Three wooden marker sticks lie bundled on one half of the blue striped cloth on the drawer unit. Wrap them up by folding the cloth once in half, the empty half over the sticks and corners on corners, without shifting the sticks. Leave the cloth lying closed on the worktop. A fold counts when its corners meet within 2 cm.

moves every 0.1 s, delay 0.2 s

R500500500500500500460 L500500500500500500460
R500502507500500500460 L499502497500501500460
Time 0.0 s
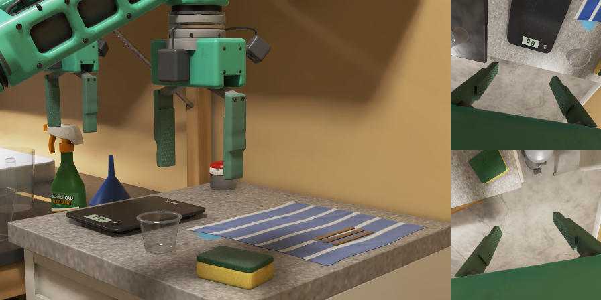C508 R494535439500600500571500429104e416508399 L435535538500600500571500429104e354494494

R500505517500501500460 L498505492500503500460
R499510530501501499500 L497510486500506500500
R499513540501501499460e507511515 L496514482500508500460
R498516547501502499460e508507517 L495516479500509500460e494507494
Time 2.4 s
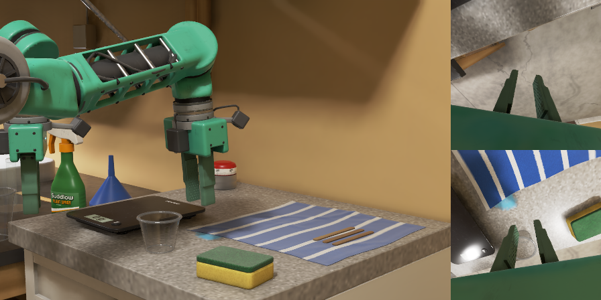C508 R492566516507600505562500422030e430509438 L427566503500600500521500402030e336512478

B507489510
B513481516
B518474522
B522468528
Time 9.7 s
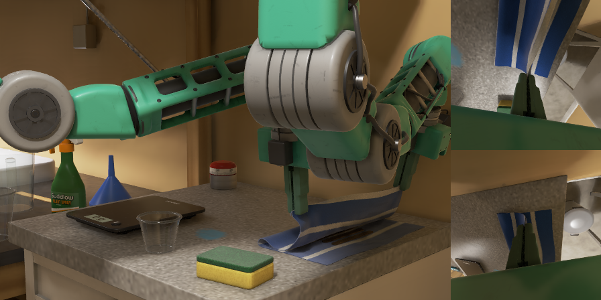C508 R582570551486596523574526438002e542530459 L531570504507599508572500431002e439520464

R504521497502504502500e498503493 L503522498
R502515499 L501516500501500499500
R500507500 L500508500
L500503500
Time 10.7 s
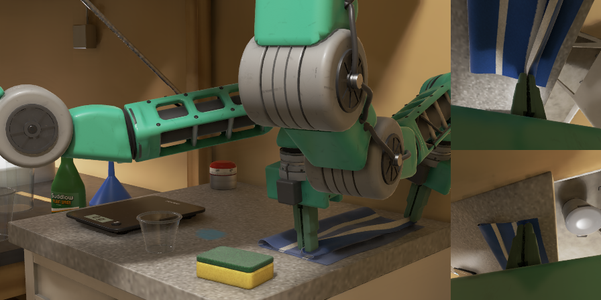C508 R585581548484595527569530434002e542533454 L534582502510599510572500431002e439524463

hold
hold
hold
hold
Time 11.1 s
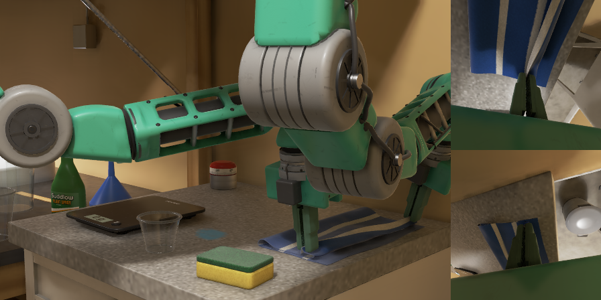C508 R585581548484595527569531434004e542533454 L534582502510599510572500431007e439524463

hold
R502499499499500499514 L504498497498500498514
R506495495497500497500 L510496491496500496500
R509494492496500495500 L517495485493500493500
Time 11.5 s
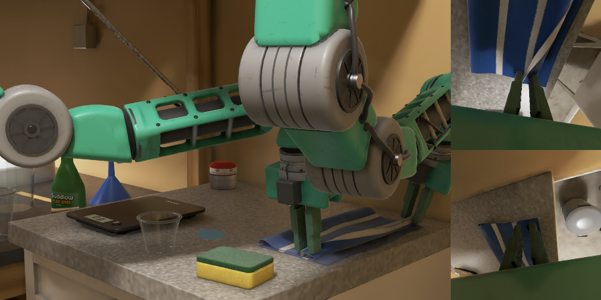C508 R585581548484595527569531434014e542533454 L534582502510599509572500431014e439524463

R512498489494500494500 L522497480491500491500
R511503488494500494500 L521500480491500490500
R511504490494500494500 L519502482492500491500
R509504492495500495513 L515502485493500493512
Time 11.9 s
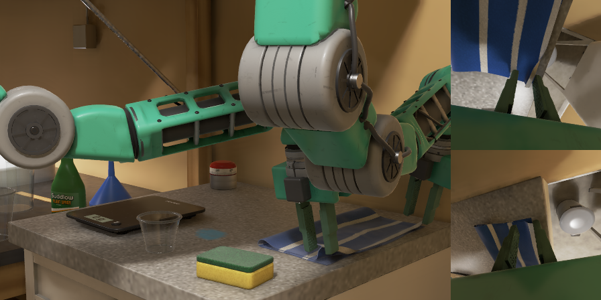C508 R589580545490597521570521432028e542532455 L541580495520598500571485432028e440526463

R506496494 L509494490495500495500
R503485494499500499540 L501484496498500498540
R499473493500500500540 L490473501500500499540
R496467491500500500535 L482466506500500500540
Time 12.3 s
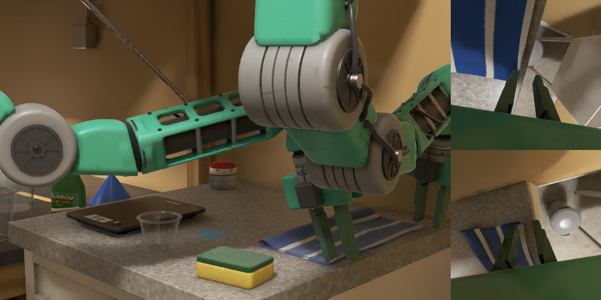C508 R592581542495599516571514431029e542532455 L546580490528596492570474433028e440531463

R493464491 L475463509500500500537
R491464491 L472464511
R491469492 L473470510
R492476493 L477476509
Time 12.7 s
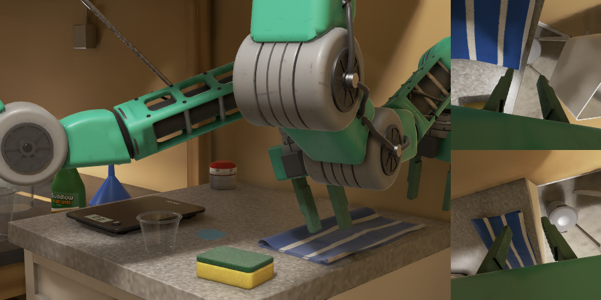C508 R590567538496599516571514431066e541529453 L538566492529595492569473433054e435530463

R495485496 L485485506
L493494503
hold
hold
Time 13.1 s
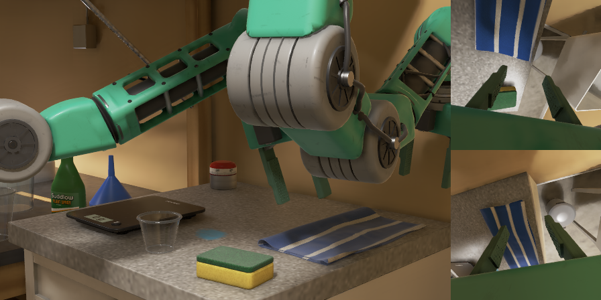C508 R587558536496599516571514431070e540528452 L531557495529595492569473433070e432529463

hold
hold
hold
hold
